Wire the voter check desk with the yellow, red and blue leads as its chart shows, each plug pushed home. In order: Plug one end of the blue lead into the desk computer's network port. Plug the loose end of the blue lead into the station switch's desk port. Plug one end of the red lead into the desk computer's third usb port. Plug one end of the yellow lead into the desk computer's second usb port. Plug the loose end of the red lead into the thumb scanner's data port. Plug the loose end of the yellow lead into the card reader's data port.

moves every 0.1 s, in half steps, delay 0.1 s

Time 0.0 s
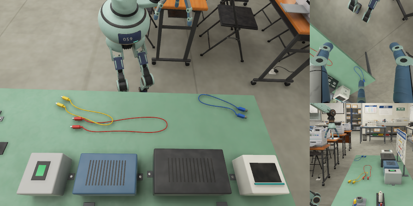C558 R526608427500600500595500531142t500418647i571541647m429541647e467513483

hold
B501501499
B504505497
B508510493
B512515489
B516519486
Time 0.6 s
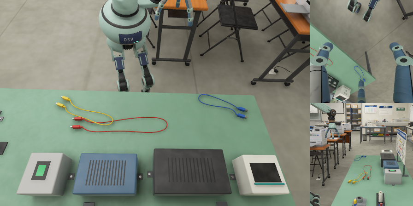C558 R527608426500600500595500530142t500418647i571541647m429541647e470513482

B519523484
B522527481
B525530479
B527532477
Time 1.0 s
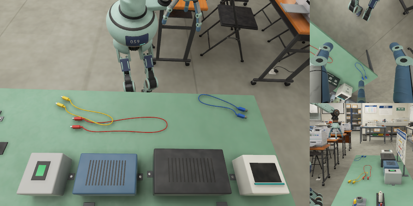C558 R536608418500600500597500525142t500418647i571541647m429541647e481513477

B529534475
B530535474
B530536474
B530535474
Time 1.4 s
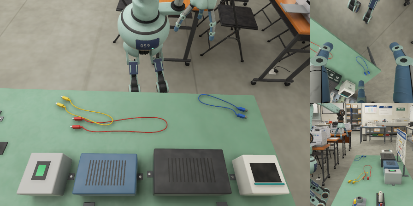C558 R547608407500600500598500519142t500418647i571541647m429541647e498513469

B529535475
B529534475
B527532477
B525529479
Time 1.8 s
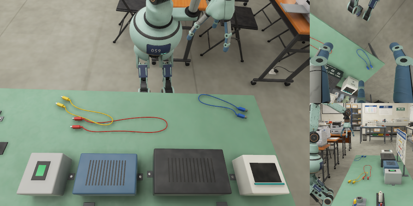C558 R560608391500600500599500510142t500418647i571541647m429541647e515513458

B522526481
B519523483
B515519487
B512515490
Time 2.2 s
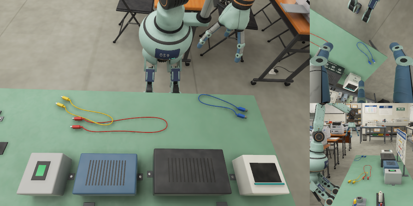C558 R569608380500600500600500504142t500418647i571541647m429541647e527513449

B508510493
hold
hold
hold
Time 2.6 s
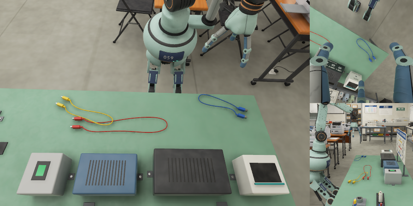C558 R572608375500600500600500502142t500418647i571541647m429541647e532513446

hold
hold
R503506497506512487500t500507500i494497500m506497500
R508514494511524472500t500512500i490494500m510494500
